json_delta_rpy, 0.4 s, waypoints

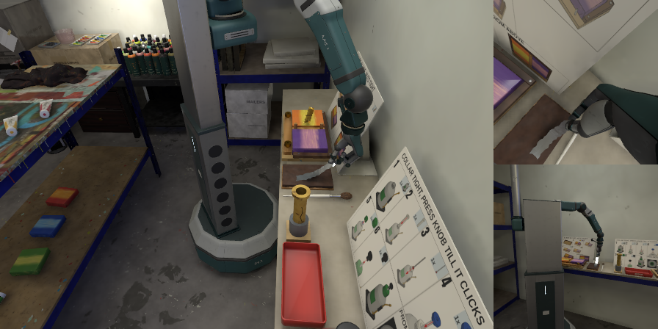R 180 -534 99, -50 33 -80, 67 -44 -60, 0, tips 15 40 124, 17 53 126, 6 43 72. Base. Camera -360 -1125 735, 29 72 -64, 91 -42 -6

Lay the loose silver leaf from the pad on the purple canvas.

{"arm": {"position": {"x": -20.3, "y": 12.1, "z": 107.2}, "rotation": {"roll": 0.0, "pitch": 0.0, "yaw": -1.7}, "thumb": {"thumb_x": -0.1, "thumb_y": 2.4, "thumb_z": -0.1}, "index": {"index_x": 0.4, "index_y": -2.4, "index_z": -0.8}, "middle": {"middle_x": 0.0, "middle_y": -0.4, "middle_z": 0.6}}, "base": {"forward": 0.1, "left": 0.0, "turn_left": 0.0}}
